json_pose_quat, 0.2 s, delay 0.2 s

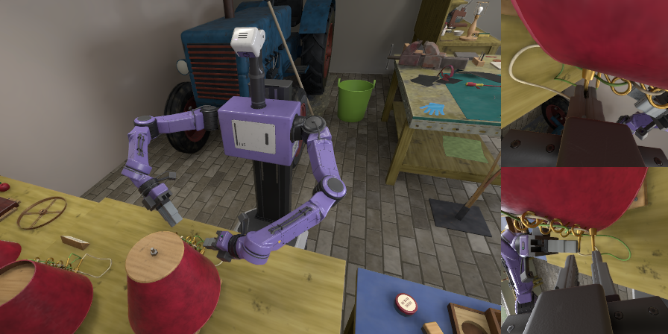R 600 -98 168, 24 70 -68, 3 -70 -71, 22. L 602 17 96, -10 -89 -45, 23 -46 86, 4. Base. Camera 990 383 787, -72 -34 -61, -37 92 -8
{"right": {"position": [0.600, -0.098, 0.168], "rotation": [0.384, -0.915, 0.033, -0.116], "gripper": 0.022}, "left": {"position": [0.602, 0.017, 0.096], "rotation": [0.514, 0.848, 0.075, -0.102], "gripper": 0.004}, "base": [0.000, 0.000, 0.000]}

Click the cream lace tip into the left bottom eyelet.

{"right": {"position": [0.602, -0.099, 0.166], "rotation": [0.384, -0.915, 0.034, -0.114]}, "left": {"position": [0.612, 0.017, 0.092], "rotation": [0.515, 0.848, 0.080, -0.097], "gripper": 0.000}}
